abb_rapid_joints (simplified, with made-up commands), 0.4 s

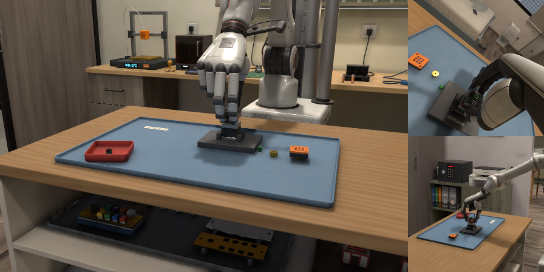R joints 0 8 110 3 27 -20, 665 31 88, 2 0 -100, 99 10 2, 35, tips 21 37 177, 34 93 178, 9 94 178, -14 61 79, -31 59 72. Torso joints 372. Base. Camera 1500 342 312, -87 -40 -30, -42 91 1
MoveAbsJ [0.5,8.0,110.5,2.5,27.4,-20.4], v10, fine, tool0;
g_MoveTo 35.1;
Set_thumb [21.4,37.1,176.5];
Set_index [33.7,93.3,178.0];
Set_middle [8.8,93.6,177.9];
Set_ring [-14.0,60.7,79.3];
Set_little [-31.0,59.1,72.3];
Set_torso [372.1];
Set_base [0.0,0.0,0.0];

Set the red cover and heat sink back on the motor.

MoveAbsJ [0.5,8.0,110.6,2.8,27.2,-20.5], v10, fine, tool0;
g_MoveTo 41.2;
Set_thumb [21.2,33.7,176.8];
Set_index [33.6,96.9,178.1];
Set_middle [8.8,97.1,178.0];
Set_ring [-14.3,60.4,79.4];
Set_little [-30.4,59.0,72.4];
Set_base [0.0,-0.1,0.0];
